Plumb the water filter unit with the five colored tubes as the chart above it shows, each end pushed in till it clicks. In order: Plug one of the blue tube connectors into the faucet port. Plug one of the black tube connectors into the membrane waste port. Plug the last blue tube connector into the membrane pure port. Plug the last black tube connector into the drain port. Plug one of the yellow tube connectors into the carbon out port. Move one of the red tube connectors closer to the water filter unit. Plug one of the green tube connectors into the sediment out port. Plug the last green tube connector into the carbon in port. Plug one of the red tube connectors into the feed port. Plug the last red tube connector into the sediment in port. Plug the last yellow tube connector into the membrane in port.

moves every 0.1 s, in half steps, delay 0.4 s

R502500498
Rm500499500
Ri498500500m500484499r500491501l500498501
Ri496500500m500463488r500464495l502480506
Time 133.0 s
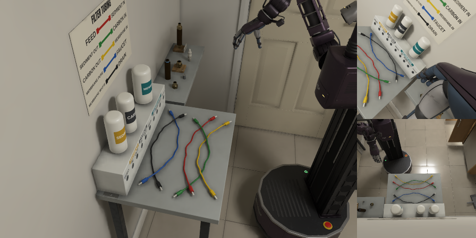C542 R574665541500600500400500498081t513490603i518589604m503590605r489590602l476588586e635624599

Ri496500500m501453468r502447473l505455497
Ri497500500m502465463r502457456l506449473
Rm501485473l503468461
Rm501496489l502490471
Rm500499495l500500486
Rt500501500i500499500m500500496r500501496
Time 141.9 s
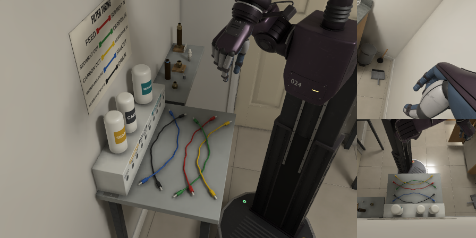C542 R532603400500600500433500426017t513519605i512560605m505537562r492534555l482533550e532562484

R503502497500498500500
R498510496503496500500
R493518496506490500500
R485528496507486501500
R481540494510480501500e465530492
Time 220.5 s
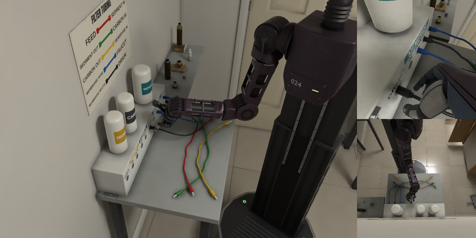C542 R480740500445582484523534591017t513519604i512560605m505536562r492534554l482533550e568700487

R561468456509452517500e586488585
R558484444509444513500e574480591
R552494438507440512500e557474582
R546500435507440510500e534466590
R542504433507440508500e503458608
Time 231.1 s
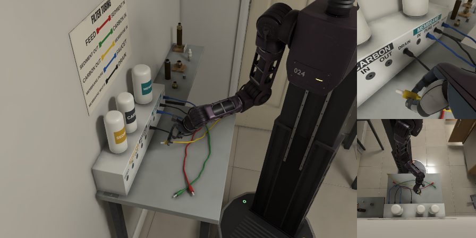C542 R492737478448580470492530595004t514528604i513550605m505538552r491536547l482535543e578690497

R484508505498512500500t502511497i502488496
hold
hold
hold
hold
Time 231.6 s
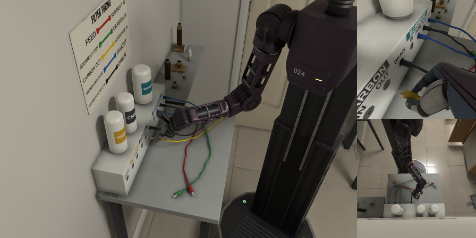C542 R482741485441579485522534592004t514528604i513550605m505538552r491536547l482535543e567690488

R494496500500506498500
R486494503500512496500
R482496503500512496500
R484498501
R488500501
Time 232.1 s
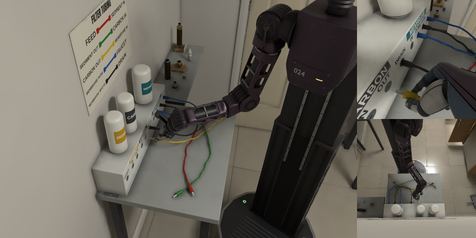C542 R481741485441579485523534591004t513528604i513550605m505538552r491536547l482535543e567690488

R490498503
R490498503
R492498503
R492498503
R492498501
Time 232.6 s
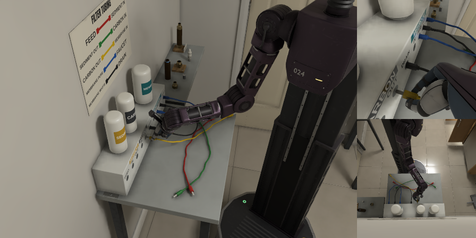C542 R477741486442580489529534589004t513528604i513550605m505538552r491536547l482535543e561689486

R490498501t504514495i503485494
R488498499t504516494i503483493
Rt505519493i504480491
Rt505521492i504478490
Rt505523490i505475488
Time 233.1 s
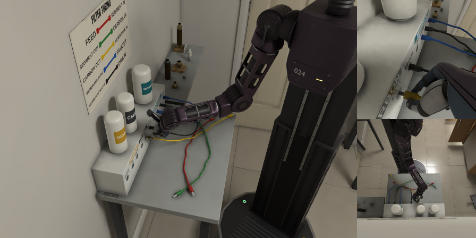C542 R476740487442581489529534589004t512528604i513550605m505538552r491536547l482535543e559688486

Rt505524489
Ri505474487
R498498500t503512496i503486495
R502498500t500499500i500499500
R504498498t500497500i499502500
Rt500496500i499503500
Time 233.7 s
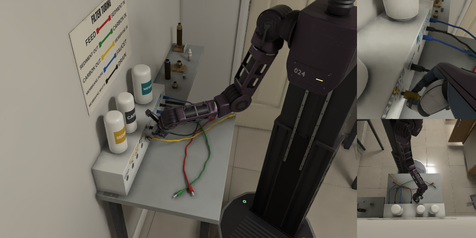C542 R475740487442581489529534589002t512529604i513550605m505538552r491536547l482535543e558688485

R508500497500496500500
R520502495500490498500
R526502492500488498500
R524502494500488498500e519504517
R516502497500492498500i500501499m500500501r500500501l500500501e511502515
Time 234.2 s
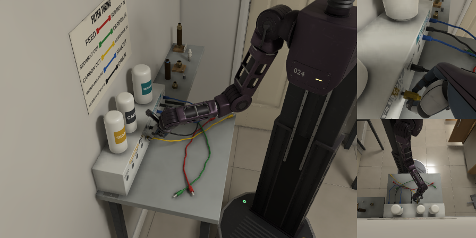C542 R475740487442580489529534589008t512526604i513554606m505538552r491536547l482535543e559688486

Rm500499504r500499503l500498502
Rm500499507r501497504l501497503
R500498498t500499500m500498505r500499505l500499503
Rm500500504l501500503
Rm500500504r500500502l500500502
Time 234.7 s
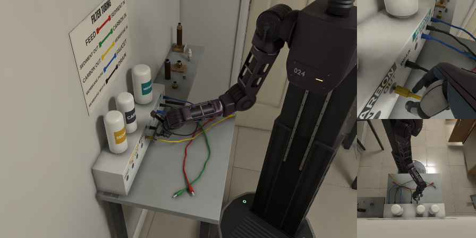C542 R479741485444581484522534592009t512525604i513554606m505538552r491536547l481535543e563689488

Rm500501503r500500502
Rm500500502l500500501
R500498500r500500502l501500501
Rl501500501
Rm500500501l500500501
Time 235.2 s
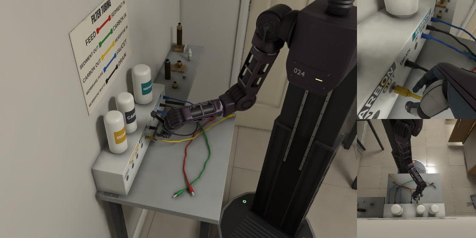C542 R479741485444581483522534592010t512524604i513556605m506536561r492534553l482533548e563689489

Rr500500501l500500501
hold
Rt500503501i500497501
hold
Rt500504500i500496500
Rt500505500i500493500
Rt500505500
Rt500505500i501494500
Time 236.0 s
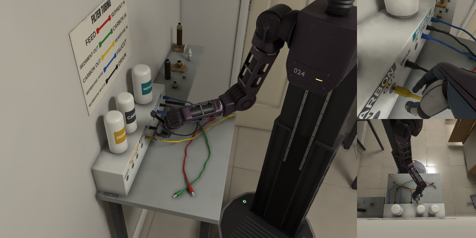C542 R479741486444581483522534592008t512525604i513555606m506536563r492534556l482533550e563689489

Rt500505500i500498499
Rt500505500
Rt500505498i501492498
Rt502512495i503483495m500500498r500500498l500500499
Rt503519491i505476490m500500497l501500498
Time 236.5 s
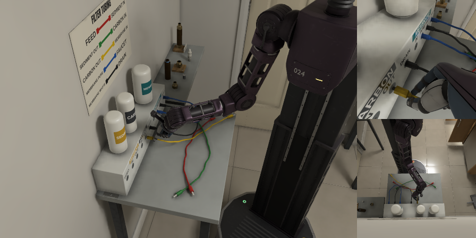C542 R479741486444581483522534592000t512531605i513549606m506537563r492534556l482533550e563689489

Rt503522490i505476489r500500497
Rt502519492i504480491m500500497l501500498
R494498498t501513496i502486495m500500497r500500498l500500498
R486496501t501509497i502490497r500500498l500500498
R480494501m500500498l500501499
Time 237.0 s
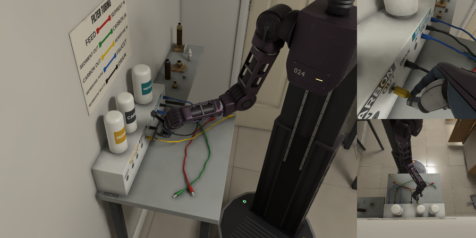C542 R479741486444581483522534592000t513532605i513546606m506537560r492534553l482533548e563689489

R474494502t501511497i502488496r500501499
R472496502t504512496i503485494
R470494502t506513496i503483494r500501499
R472494502t507513495i503481493l500500499
R478496499t507514495i503480492
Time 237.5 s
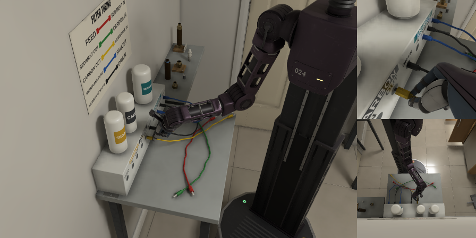C542 R478740486445582484522534591000t508532604i513548607m506537557r492534551l482534546e561689488

Rt507515495i503479492m500500499r500500499
Rt507516494i503478491
Rt508517494i505477491m500501499r500501499l500501499
R484498499t508518493i505475490m500501499r500501499
R492496499t508519492i505474489m500501498r500501498
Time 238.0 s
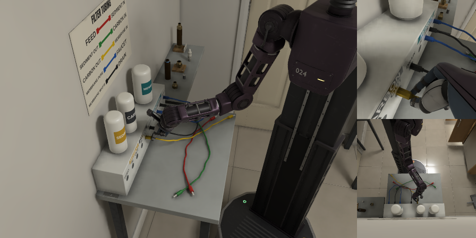C542 R476740486445582484523533591000t506534604i513549607m506537556r492535550l482534545e559688488

R498498498t508521492i505473488l500500499
R502498498t508521491
R504496498m500500499
hold
hold
hold
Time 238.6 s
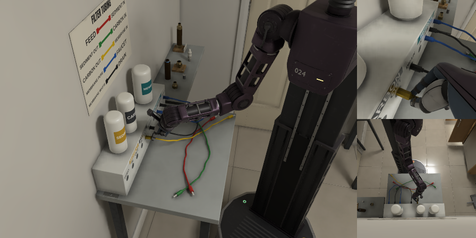C542 R476740487445582484523534591000t507534604i513548607m506538554r492536548l482535544e560688488

Rt507513495i503482493m500499502r500499501l500500501
R502498498t505497500i500499498m500500505r500499504l501498502
Rt505487501i499510499m500499508r500498507l500499504
Rt505486500i499512498m499499507l500499503
Rt504487500i500512498
Rt501494500i500505500m500500502r500500502l500500501
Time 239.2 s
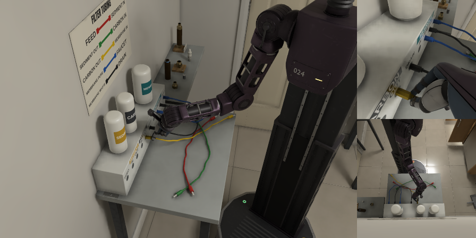C542 R477740487444582484522534591000t507533604i513548607m506537554r492535548l482535544e561689488

Rt500499500l501500503
Ri500499501
hold
R504496498
R512486499502498504500
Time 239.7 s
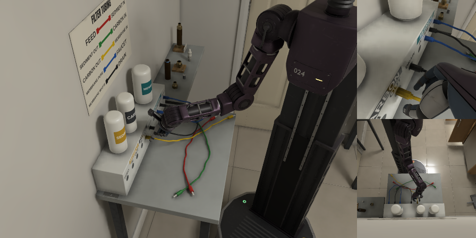C542 R477740486444581483522534592018t513518604i513561605m505536562r492534555l482533548e561689488

R522474501505494510500
R538462496507484514500
R549456487507472518500e571506543
R552466473507456518500e574500555
R548478461509446515500e564494558
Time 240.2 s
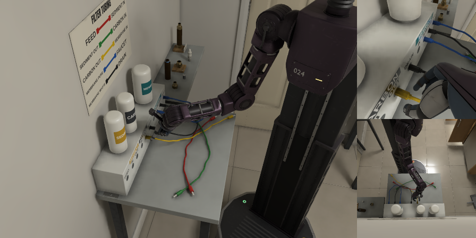C542 R478738486443581484521533592017t513519604i513560606m506536562r492534556l482533550e562689489

R541490451509440513500e550490559
R535498448509440511500e525482573
R533504446509438509500e501476580
R533506446506438506500
R531508448506438504500
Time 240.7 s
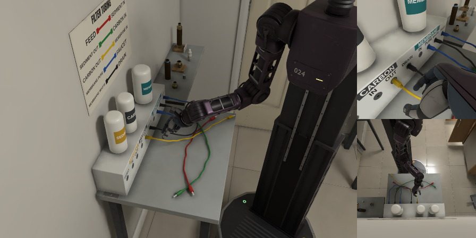C542 R489730480441574469485527595017t513519604i513560606m506536562r492534556l482533550e579690499

R529504448508438505500
R529504446510438505500
R529504446510438503500
R527506448510440503500
R525506446512440505500
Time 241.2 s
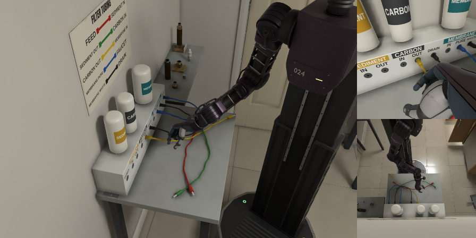C542 R499731465461574445432517571017t513519604i513560606m506536562r492534556l482533550e580684518

R527508446512440505500
R525510446512440505500e425474519
R523520450510440507500e423474511
R521530457510440507500
R518540465509446507500
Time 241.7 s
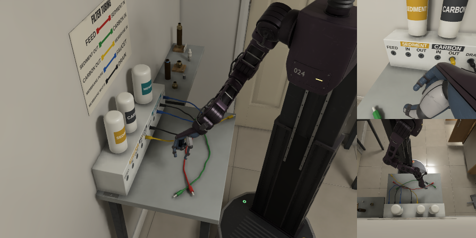C542 R506733452487579440406509532017t513519604i513560606m506536562r492534556l482533550e572680525

R512546473505456508500
R507546482500466506500
R503540492500476504500
R502524498500488502500
hold
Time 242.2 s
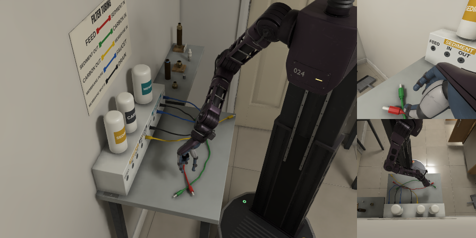C542 R512740442511584446401502483017t513519604i513560606m506536562r492534556l482533550e555675526

hold
R500500498
hold
hold
hold
R505506486500498500500t500504500i500496500
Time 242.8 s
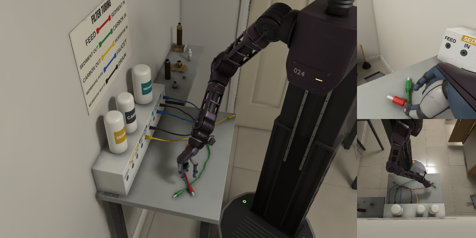C542 R513747440516584448405500469017t513519604i513560606m506536562r492534556l482533550e551675522

R508516473t500512498i501487497m500500499r500500499l500500499
R508526469t500503500i500497500m499500500r499500500l500499500
R508532475t501514496i502486495m500500499r500500499l500500499
R505532484t500496501i499504501m500500501r500500501l500500501
R503528492
R502520496
R502514498500500498500
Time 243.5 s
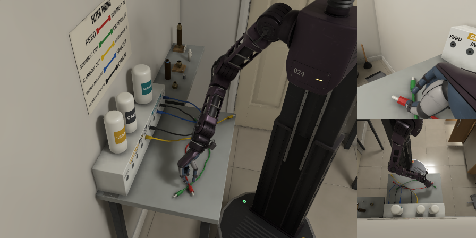C542 R514751436517584448405500468006t513526604i513553605m505536562r492534555l482533550e552679516

R502508500r500500499
hold
hold
hold
Rt500505500i500496500
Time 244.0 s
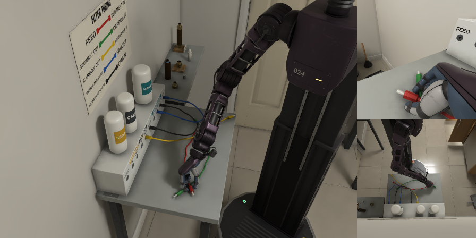C542 R514756434517584448405500468010t513523604i513555605m505537563r492534556l482533550e554681513

hold
Rt500505500i501495500
Rt500505500i501495500
R502498498t500501500i500499500
Rt501510496i502490496m500500498r500500499l500500499
Rt502520492i503481492m500500497r500500497l500500498
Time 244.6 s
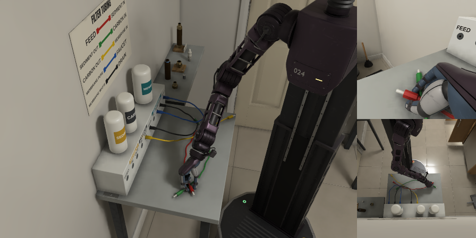C542 R514757434518584448405500468005t513526605i513552605m505537563r492534555l482533550e554681513

R500500498t503526488i505476488l501500498
Ri504477489m500500497l501500498
Ri505476488r500500498l501500498
R502500498m500500497r500500498l500500498
Rr500500498l500500498
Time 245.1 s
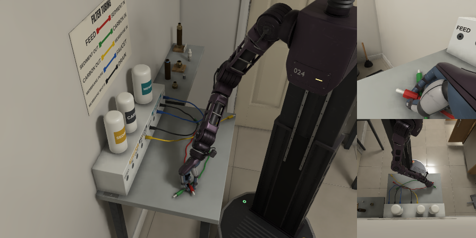C542 R515757434518584448405500468002t513528604i513550605m505537561r492534553l482533549e554681513

R502492498
R498480500500504500500m500500497r500500498l500500498
R490468501500512500500
R480460501500522500500
R464460500500532500500m500501498r500501499l500501499
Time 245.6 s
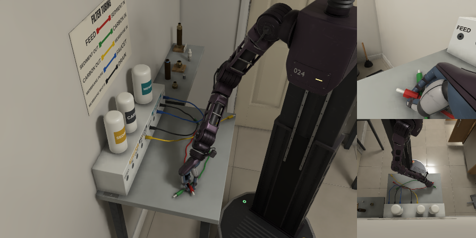C542 R515757434518584448405500468002t513529604i513550605m506537557r492534551l482533546e554681513

R450470501502540502500e517512485
R438484502502544502500
R432496500500544500500r499501499l500501499
R432506500500544500500
R434516500500544502500
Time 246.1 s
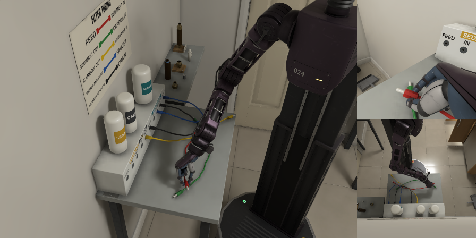C542 R507748435506584446401500489002t513529604i513550605m506538553r492534548l482534544e556682514

R444526500500540502500
R458536499500534500500r500501499
R474538500500526500500
R490534499502518500500
R498522498
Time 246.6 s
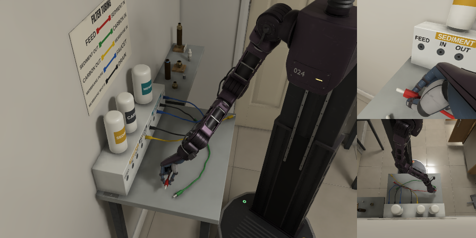C542 R491749435487584447403500524002t513529604i513550605m506538553r491535548l482535543e559686503

hold
R502502500
hold
hold
Rt501512496i502487495
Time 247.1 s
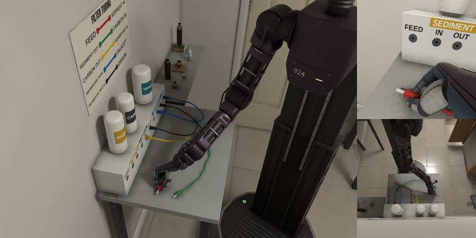C542 R485757435479584450408501540002t513529604i513550605m506538553r491536547l482535543e560689488

Rt499500500i500499500
Rt500498500i500502500
Rt500496500i500504500
Rt501492500i500508500m500500502r500500501l500500501
Rt500492500i499508500m500501503r500497503l500499503
Rt500495500i500505500m500498506r500498505
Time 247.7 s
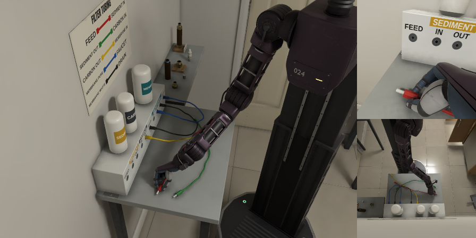C542 R485757435479584450408500540005t513528604i513551605m506538553r491536547l482535543e560689488

Ri500501500m500499506r500499503l501499504
Rm500499505r500500502l500500503
Rm500500503r500500502
R504492502500502500500
R509482507r500500502l500500501
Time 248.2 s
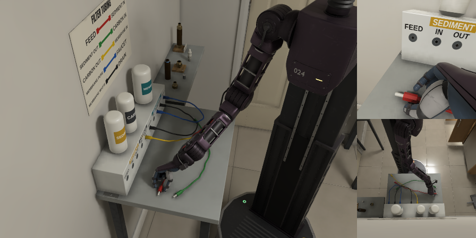C542 R485757436479584450408500540016t513519604i513560605m506537559r492534551l482534546e560689488

R515466511500506500500r500500502e516502533
R527446512500512502500e529504538
R542432505500520502500r500500502l501499501e538504534
R558422492500528500500e537502522
R573428481498538500500e532504504
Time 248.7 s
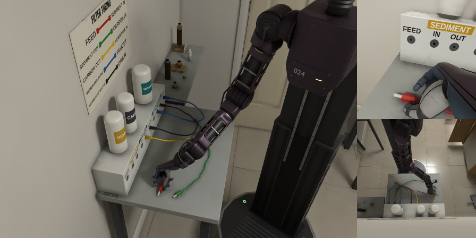C542 R487753437478584451409501542016t513519604i513560605m506536562r492533554l481534549e562689491

R589448474498546500500e542508475
R579488477500544502500e549510453
R555534480500534502500e537506448
R529556488500520500500
R512552493500510500500
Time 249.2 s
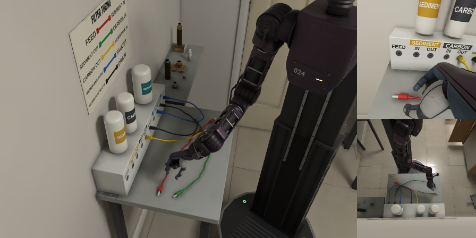C542 R502737436465584458424501565016t513519604i513560605m506536562r492533556l482533550e572690495

R504536498
R502516500500502500500
hold
hold
hold
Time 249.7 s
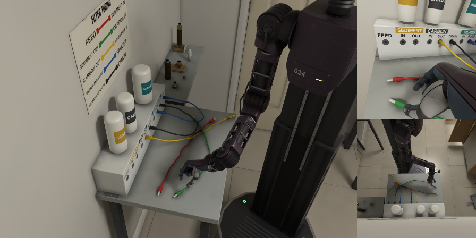C542 R509746433458584465436500577016t513519604i513560605m506536562r492533556l482533550e577691486

R491510493
R483520485t500511498i501489498r500500499l500500499
R481530483t500502500i500498500r500501500l500500501
R483534485502500498500t501516496i502484495m500500499r500501499l500500499
R489534491t500497501i499504501m500500501r500500501l500500501
R496528494i499505501
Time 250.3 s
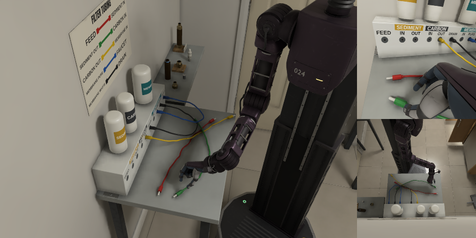C542 R508748433458584465436500577016t513519604i513560605m506536562r492533556l482533550e576691484

R502520498500498500500
R502512498
hold
Rr500500499
R502502500
